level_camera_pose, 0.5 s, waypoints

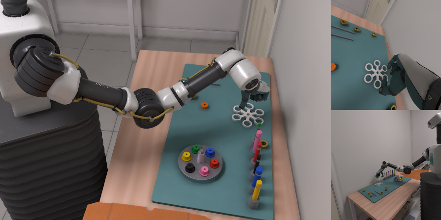R 292 876 950, -2 100 1, 65 1 76, 22, tips 16 21 106, 16 73 108, 6 43 73, -10 40 65, -21 39 59. Base. Camera 970, 0 69 72, 100 0 0
R573719487498600501565501576022t500500500i500500500m500500500r500500500l500500500 B500500500

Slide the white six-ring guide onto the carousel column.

R577735492500600500569500573024t500498500i500502500m500500501r500500501l500500501
